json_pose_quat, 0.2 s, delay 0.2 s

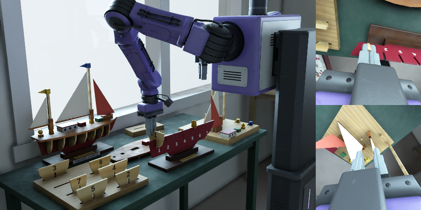R 524 -368 281, 0 0 -100, 81 -58 0, 24. L 391 181 148, -1 0 -100, -8 -100 0, 5. Base. Camera -538 1189 598, 64 -73 -24, -75 -66 -2
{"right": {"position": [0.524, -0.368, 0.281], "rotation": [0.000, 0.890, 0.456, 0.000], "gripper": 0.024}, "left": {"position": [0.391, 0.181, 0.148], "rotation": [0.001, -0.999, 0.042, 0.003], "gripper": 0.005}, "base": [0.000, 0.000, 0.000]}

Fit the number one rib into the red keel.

{"right": {"position": [0.524, -0.367, 0.281]}, "left": {"position": [0.391, 0.182, 0.144], "gripper": 0.000}}
